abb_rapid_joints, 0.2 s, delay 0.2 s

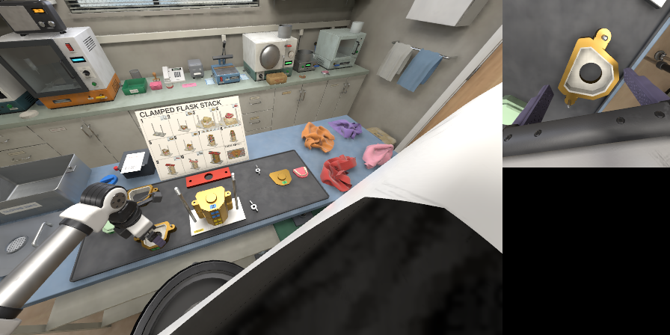R joints -83 90 95 128 93 86 21, 595 122 48, 0 0 -100, -91 -41 0, 110. Torso joints 671. Base. Camera 235 -44 610, 55 -37 -75, -56 -83 0
MoveAbsJ [-83.3,89.6,94.9,128.3,93.1,86.3,20.6], vmax, fine, tool0;
g_MoveTo 109.9;
Set_torso [670.8];
Set_base [0.0,0.0,0.0];

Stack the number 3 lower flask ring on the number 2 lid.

MoveAbsJ [-83.2,88.8,96.6,128.2,94.9,85.3,20.6], vmax, fine, tool0;
